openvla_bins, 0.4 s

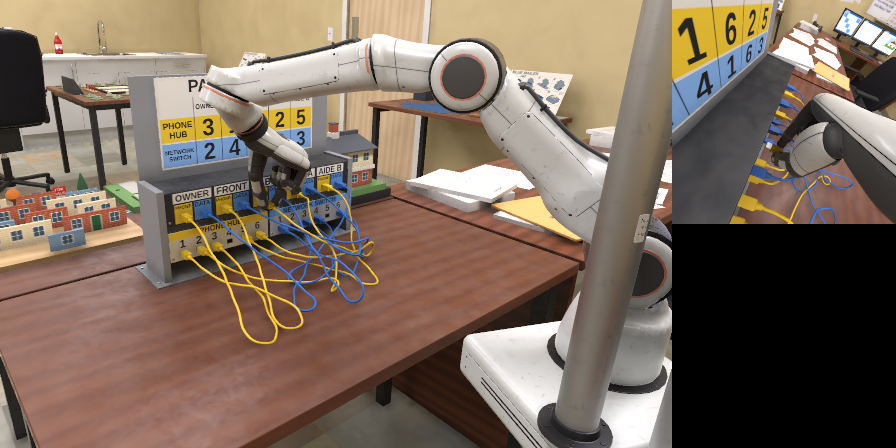R -141 -54 1134, -18 84 52, 80 -19 57, 2, tips 23 49 177, 23 79 178, 10 64 89, -15 62 79, -32 60 72. Base. Camera 508, 2 -93 -36

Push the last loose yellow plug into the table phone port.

125 126 131 128 123 126 0 128 128 128 127 129 129 128 128 128 128 128 128 128 128 128 128 128 128
